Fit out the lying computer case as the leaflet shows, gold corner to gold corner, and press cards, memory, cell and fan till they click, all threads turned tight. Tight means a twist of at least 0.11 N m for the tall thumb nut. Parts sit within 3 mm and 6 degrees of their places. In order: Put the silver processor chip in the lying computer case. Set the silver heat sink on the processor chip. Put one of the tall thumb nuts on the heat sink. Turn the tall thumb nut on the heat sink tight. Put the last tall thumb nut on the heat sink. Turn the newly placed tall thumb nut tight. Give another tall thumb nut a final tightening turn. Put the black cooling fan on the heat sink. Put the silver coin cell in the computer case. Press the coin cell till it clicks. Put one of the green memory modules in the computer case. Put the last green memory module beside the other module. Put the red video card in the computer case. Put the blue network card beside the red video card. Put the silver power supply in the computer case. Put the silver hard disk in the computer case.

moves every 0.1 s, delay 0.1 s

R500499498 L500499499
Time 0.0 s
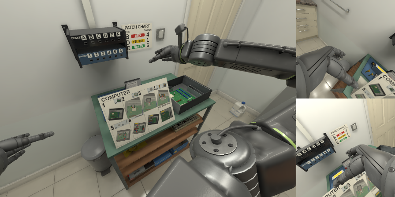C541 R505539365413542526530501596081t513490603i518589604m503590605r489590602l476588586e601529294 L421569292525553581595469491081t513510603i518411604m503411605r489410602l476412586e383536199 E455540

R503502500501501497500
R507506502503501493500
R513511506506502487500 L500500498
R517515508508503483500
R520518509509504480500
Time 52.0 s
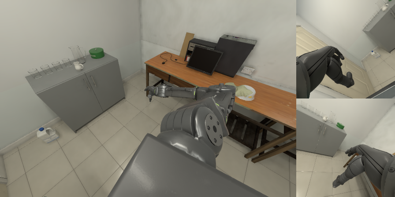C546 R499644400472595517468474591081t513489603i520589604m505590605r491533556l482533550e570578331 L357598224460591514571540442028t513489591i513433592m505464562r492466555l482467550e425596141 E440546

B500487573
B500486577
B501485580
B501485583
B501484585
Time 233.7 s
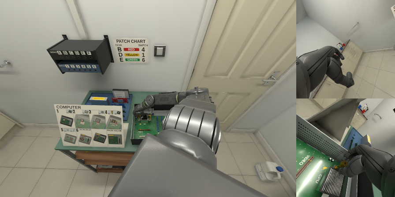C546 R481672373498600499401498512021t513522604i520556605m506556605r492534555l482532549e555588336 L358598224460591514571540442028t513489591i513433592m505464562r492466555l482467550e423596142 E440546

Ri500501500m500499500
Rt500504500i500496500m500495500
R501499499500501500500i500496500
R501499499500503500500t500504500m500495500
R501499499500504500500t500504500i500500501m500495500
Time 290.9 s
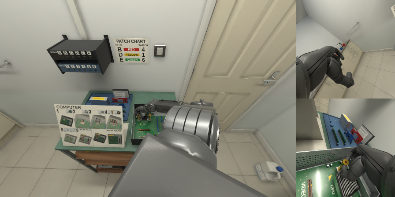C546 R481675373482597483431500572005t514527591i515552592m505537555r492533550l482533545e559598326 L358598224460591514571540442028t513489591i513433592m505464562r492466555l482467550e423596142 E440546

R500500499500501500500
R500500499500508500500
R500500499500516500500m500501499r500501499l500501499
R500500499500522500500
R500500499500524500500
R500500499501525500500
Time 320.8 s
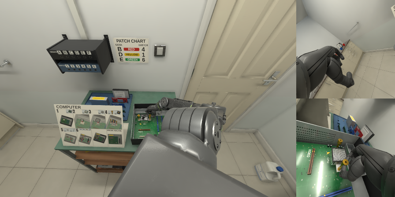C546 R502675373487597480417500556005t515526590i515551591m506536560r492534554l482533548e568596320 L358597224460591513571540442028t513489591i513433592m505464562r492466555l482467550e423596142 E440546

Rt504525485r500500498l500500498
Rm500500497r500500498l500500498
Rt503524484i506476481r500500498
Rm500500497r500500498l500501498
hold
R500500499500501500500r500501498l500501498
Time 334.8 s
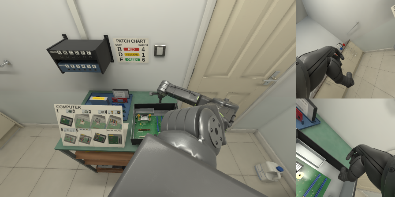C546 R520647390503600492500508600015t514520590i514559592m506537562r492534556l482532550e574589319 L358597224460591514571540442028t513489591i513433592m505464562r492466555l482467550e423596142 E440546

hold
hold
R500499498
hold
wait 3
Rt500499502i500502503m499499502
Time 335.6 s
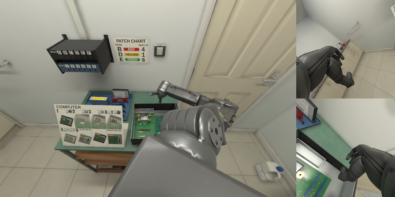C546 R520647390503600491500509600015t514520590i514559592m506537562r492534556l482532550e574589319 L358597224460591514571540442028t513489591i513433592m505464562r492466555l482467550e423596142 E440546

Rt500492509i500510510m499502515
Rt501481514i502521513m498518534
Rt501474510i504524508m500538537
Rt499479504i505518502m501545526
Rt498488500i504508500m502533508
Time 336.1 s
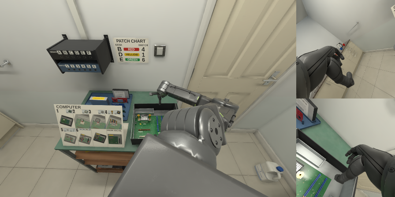C546 R520647390503600491500509600071t515494604i517586605m504570605r492534556l482532550e574589319 L358597224460591514571540442028t513489591i513433592m505464562r492466555l482467550e423596142 E440546

Rt498495499i503503500m501519501
hold
Rm500504500
B501500500
B505501502
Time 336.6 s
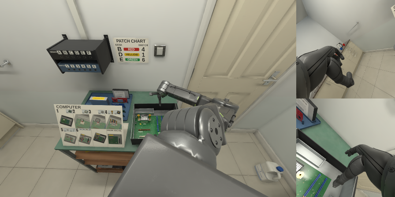C546 R520647390503600491500509600081t513489603i520588605m505589605r492534556l482532550e574589319 L357597224460591514571540442028t513489591i513433592m505464562r492466555l482467550e423596142 E440546

B512502506
B520503510
R497500500500500499500 B528503514
B536505518
B543506521
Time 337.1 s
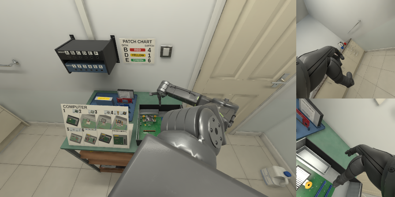C546 R520647390503600492500508600081t513489603i520588605m505589605r492534556l482532550e573589320 L357597224460591514571540442028t513489591i513433592m505464562r492466555l482467550e422596143 E440546

B548507524
B553508526
B557509528
B561509530
B563510532
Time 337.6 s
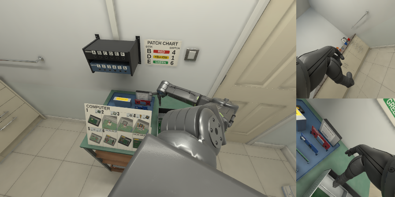C546 R520647390503600491500509600081t513489603i520588605m505589605r492534556l482532550e574589320 L357597224460591514571540442028t513489591i513433592m505464562r492466555l482467550e422596142 E440546

B565510532
B566510532
B565510532
B564510532
B561510530
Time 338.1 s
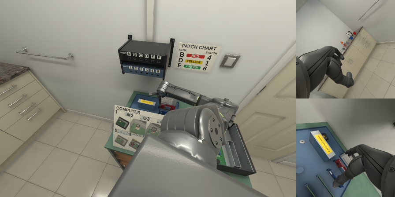C546 R520647390504600491500509600081t513489603i520588605m505589605r492534556l482532550e574589319 L358597224460591513571540442028t513489591i513433592m505464562r492466555l482467550e423596142 E440546

B558509529
B553508526
B548507524
B542506521
B535505518
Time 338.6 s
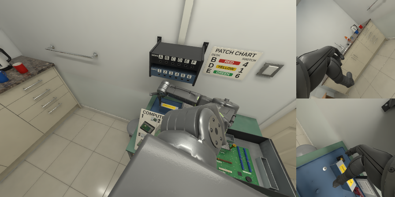C546 R521647390504600491500509600081t513489603i520588605m505589605r492534556l482532550e575589319 L358597224460591513571540442028t513489591i513433592m505464562r492466555l482467550e424596142 E440546

B528504514
B521503510
B513501506
hold
hold
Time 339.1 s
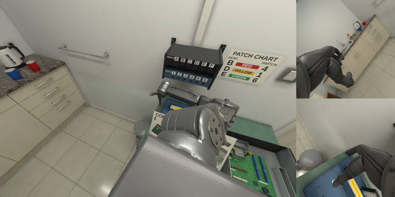C546 R521647390504600491500509600081t513489603i520588605m505589605r492534556l482532550e576589319 L358598224460591514571540442028t513489591i513433592m505464562r492466555l482467550e424595142 E440546

hold
hold
hold
R498501501500500499500i500499500
R495510510499498492500t500506501i500494500m500494499
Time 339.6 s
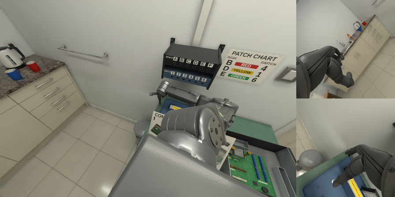C546 R520647390504600491500509600081t513489603i520587605m505589605r492534556l482532550e574589320 L358597224460591513571540442028t513489591i513433592m505464562r492466555l482467550e423596142 E440546

R492520520497496485500t500511501i500489500m500488500
R491532533496494477500t500512501m500488500
R495539542496495473500t500505500i500497499m500494500
R504543547498498473500t500504500i500498500m500496500
R512544546500501476500t500509500i500495500m500496500r500500499
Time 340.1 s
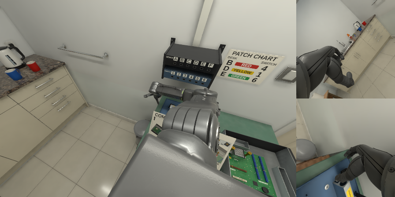C546 R519661404535593487498515599062t513502605i520576605m505577605r492534556l482532550e555589336 L358597224460591513571540442028t513489591i513433592m505464562r492466555l482467550e423596142 E440546

R524543537505506486500t500502500i500499500m500498500r499500500
R537540526509511496500r499500500
R549532512513517508500r500500501
R557524501515520517500t500499500r501500500
R558515492515522524500
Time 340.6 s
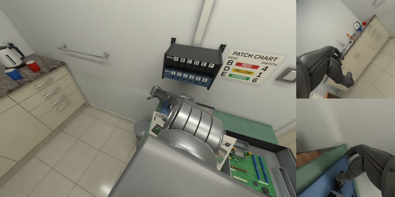C546 R535677415536593490517504598058t513504605i520575605m505575605r492534556l482532550e543598335 L358597224460591514571540442028t513489591i513433592m505464562r492466555l482467550e423596142 E440546

R555508487513521527500
R545503486510519525500
R535501487507515521500
R521500491504509513500
R511500495502504506500
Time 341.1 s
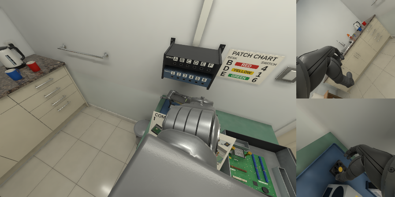C546 R552679411502600499542500591058t513504605i520575605m505575605r492534555l482532550e559596328 L357597224460591514571540442028t513489591i513433592m505464562r492466555l482467550e422596142 E440546

R503499498
hold
hold
R501505498501506500500
R502511497501510500500
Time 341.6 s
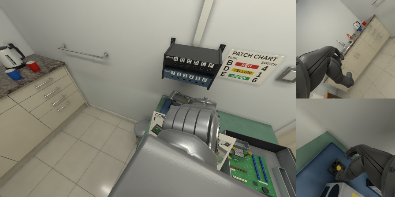C546 R553680410500600500544500590058t513504605i520575605m505575605r492534555l482532550e560596327 L358597224460591513571540442028t513489591i513433592m505464562r492466555l482467550e423596142 E440546

R502516497501510500500
R501515498
R501513498
R501509499500500500500
hold
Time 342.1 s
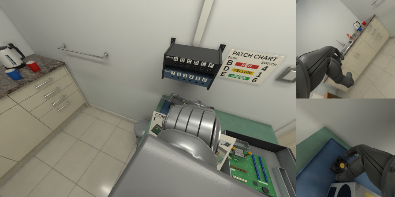C546 R554686410500600500551499586058t513504605i520575605m505575605r492534555l482532550e554601327 L358597224460591513571540442028t513489591i513433592m505464562r492466555l482467550e423596142 E440546

R500501499
hold
hold
Rt500505500i500494500m500495500
hold
Ri500494500m500495500
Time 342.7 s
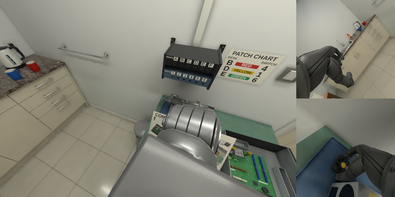C546 R553686410500600500551500586051t513507605i520570605m505571605r492534555l482532550e553601327 L358597224460591513571540442028t513489591i513433592m505464562r492466555l482467550e423596142 E440546

Rt500504500i500494500m500495500
Rt500499500m500495500
Rt499500500i500499500m500499500
Rt501515499i499495500m500495499r500500499l500501499
Rt502531494i499488498m500489497r500500497l500500498
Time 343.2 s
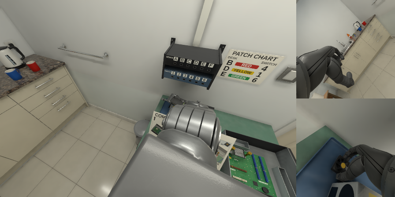C546 R553686410500600500551500586047t512508605i520567605m505567605r492534555l482533550e553601327 L358597224460591513571540442028t513489591i513433592m505464562r492466555l482467550e423596142 E440546

Rt504539489i498482497m499483495
Rt503537489i498481496r500500497l501500498
Rt503538488i498479495m499480494l501501498
Rr500500498
Rr499500498l500500498
hold
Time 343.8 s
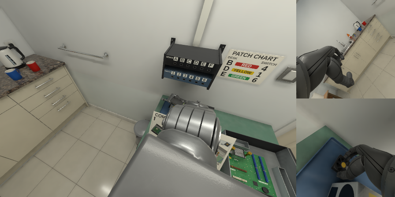C546 R553686410500600500551500586044t513510605i519567605m505567605r492534550l482533545e553601327 L358597224460591513571540442028t513489591i513433592m505464562r492466555l482467550e423596142 E440546

Rr500500498l500500498
hold
R501498499
R501496499r500501499l500501499
R500488499
R498477499501500500500
R490467500504498498500
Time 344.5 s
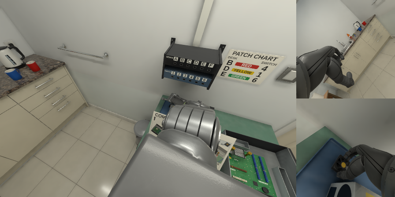C546 R553683410500600501551499586044t513510605i519567605m505567605r492535548l482534543e556599327 L358597224460591513571540442028t513489591i513433592m505464562r492466555l482467550e423596142 E440546

R477460500508494496500m500481494r499501499l500501499e525483496
R464459497511491494500e521485496
R454460492511488494500
R454459485508487496500
R460454479504487500500
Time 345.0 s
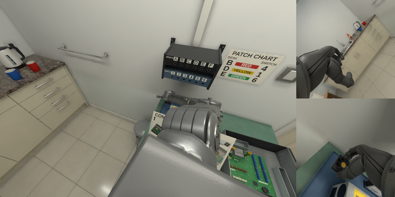C546 R539666409507599514539484591044t513510605i519567605m505567605r491535547l482535543e566593325 L358597224460591513571540442028t513489591i513433592m505464562r492466555l482467550e423596142 E440546

R472453475499489503500
R482455475496492505500
R491466480495495504500
R496480488
R499492495498499501500
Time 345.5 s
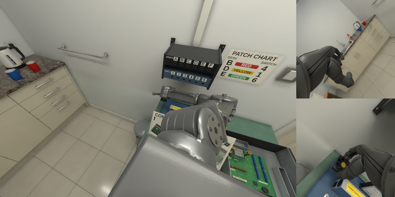C546 R530650400501599512530488595044t513510605i519567605m505567605r491535547l482535543e575585322 L357597224460591514571540442028t513489591i513433592m505464562r492466555l482467550e423596143 E440546

hold
Rt502538488r500501500
hold
R501499499
B499500500
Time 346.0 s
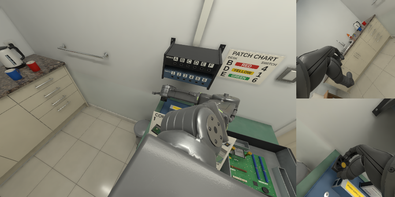C546 R530649400500599511529489595044t512510605i519567605m505567605r491536547l482535543e575585322 L358597224460591514571540442028t513489591i513433592m505464562r492466555l482467550e423596142 E440546

B494500496
B485500489
B473501481
B461502474
B451503467
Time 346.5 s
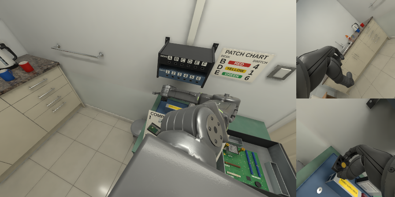C546 R532650399501599511529490595044t512510605i519567605m505567605r491536547l482535543e578584320 L359598223460591513571540442028t513489591i513433592m505464562r492466555l482467550e425595140 E440546

B443503461
B437504456
B433505453
B431505452
B431505452
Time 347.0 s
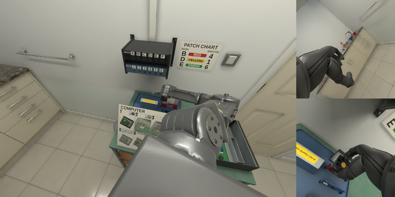C546 R530649399500599511529489595044t512510605i519567605m505567605r491536547l482535543e575585321 L358597224460591513571540442028t513489591i513433592m505464562r492466555l482467550e423596142 E440546

B433505453
B436504455
B442503459
B449503465
R498500500 B458503471
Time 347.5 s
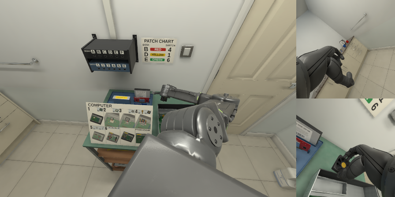C546 R529649400500599511529489595044t512510605i519567605m505567605r491536547l482535543e573585322 L357597224460591514571540442028t513489591i513433592m505464562r492466555l482467550e421596143 E440546

B469502478
B480501486
hold
hold
hold
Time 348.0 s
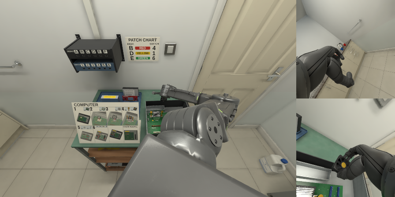C546 R529649400500599511529489595044t512510605i519567605m505567605r491536547l482535543e574585322 L357597224460591514571540442028t513489591i513433592m505464562r492466555l482467550e422596143 E440546

R493506493499496499500 B499500499
R489513483497492499500
R484523472496487499500
R479530467495484499500
R474536466494482499500e496506500
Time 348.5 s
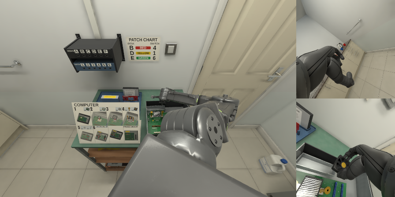C546 R524656393501600507517493598044t512510605i519567605m505567605r491536547l482535543e574586321 L357597224460591514571540442028t513489591i513433592m505464562r492466555l482467550e422596143 E440546

R473538467494482500500e494507501
R479534473495485500500
R486528480496488501500
R493517488
hold
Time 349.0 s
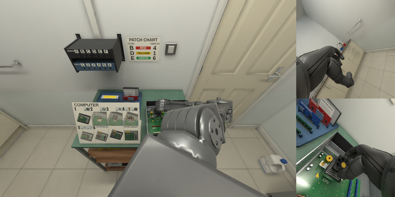C546 R516670382500600500496500600044t512510605i519567605m505567605r491536547l482535543e572590320 L358598224460591514571540442028t513489591i513433592m505464562r492466555l482467550e423596142 E440546

R500502497
hold
hold
hold
R501501499
R502503499500501501500
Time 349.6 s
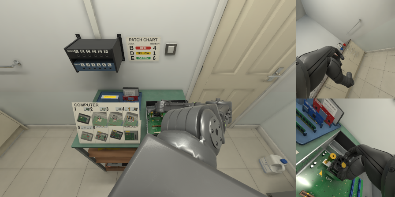C546 R516671381500600500495500600044t512510605i519567605m505567605r491536547l482535543e572591320 L358598224460591513571540442028t513489591i513433592m505464562r492466555l482467550e423596142 E440546

R502505499
R501504499t504538488
R501504499
R501504499
R501504500
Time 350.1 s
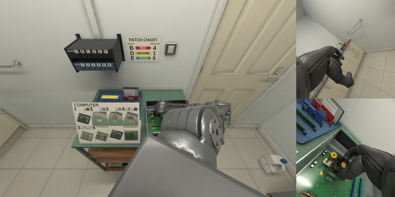C546 R516673381499600500496500600044t512510605i519567605m505567605r491536547l482535543e572592319 L358598224460591514571540442028t513489591i513433592m505464562r492466555l482467550e423596142 E440546

R501503500
R501504500
R501505500
R500506501
R501508501
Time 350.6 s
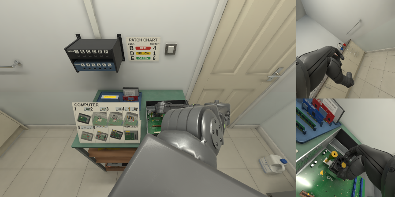C546 R516674382499600500496500600044t512510605i519566605m505566605r491536547l482535543e571593320 L358598224460591514571540442028t513489591i513433592m505464562r492466555l482467550e423596143 E440546

R501509501
R501510501
R501511501
R501512501
R501512501500500500500
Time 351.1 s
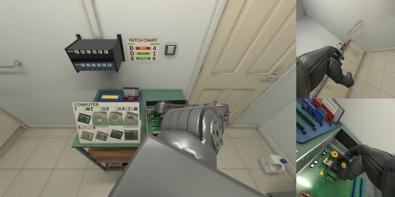C546 R516675383499600501496499600044t512509605i519565605m505565604r491536547l482535543e570594321 L357598225460591514571540442028t513489591i513433592m505464562r492466555l482467550e423596144 E440546

hold
R500502501
hold
hold
hold
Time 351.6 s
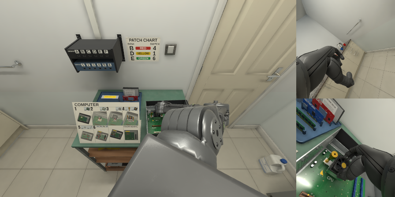C546 R516674382499600500496500600044t512509604i519565605m505565604r491536547l482535543e571593320 L358598224460591514571540442028t513489591i513433592m505464562r492466555l482467550e423596143 E440546

hold
hold
R500502499t502525495i500489498m500490497
R500500499t500504500i500498500m500498500
R500498499t500499500i500501500m500501500
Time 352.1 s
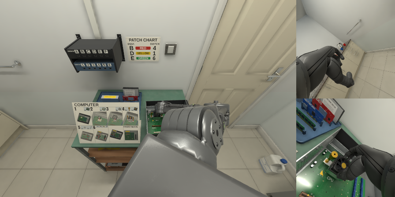C546 R516674382499600500496500600045t512508604i519565605m505566604r491536547l482535543e571593320 L357598224460591514571540442028t513489591i513433592m505464562r492466555l482467550e423596143 E440546

R500496500t500499500i500501500m500501500
R500495499t500499500i500502500m500501500
R500492500t500498500i500502500m500502500
R499485506502496496500t501494499i500507500m500507500r500499502l500499502
R497477515504492493500t501497500i500505500r500498503l500499503
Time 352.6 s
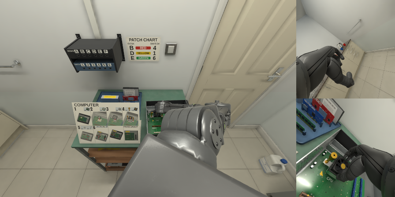C546 R516672382499600500496499600051t511505604i519568605m505568605r491536547l482535543e572592320 L358598224460591514571540442028t513489591i513433592m505464562r492466555l482467550e423596142 E440546

R496467526507489491500t501500500m501504500r500497504l500498505
R497461534509488492500t500503500i501501500r500499505l500500503
R500457539512490495500l500500503e500474518
R503458540514492498500r500501503
R505461536514495502500r500500502
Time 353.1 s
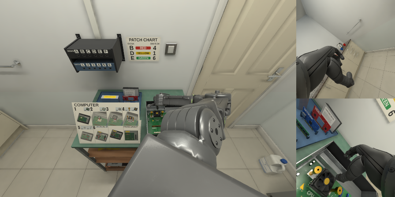C546 R515658395509599513481489597056t512504604i520573605m505574605r491534554l481534548e572581327 L358598224460591513571540442028t513489591i513433592m505464562r492466555l482467550e423596142 E440546

R506467528511497504500l501500501
R505478517507499503500
R503489507
Rl500499501
R500499499501500500500
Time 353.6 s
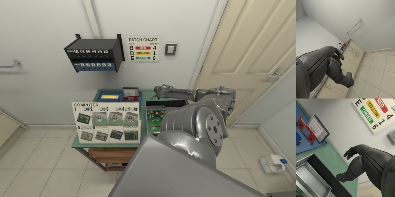C546 R517647405505597526478476595056t512505604i520573605m505574605r491534555l482534549e573580327 L357598224460591514571540442028t513489591i513433592m505464562r492466555l482467550e423596142 E440546

hold
hold
R501499499
Rt500499501i499503501m500496499
Rt500494501i497508501m499480492
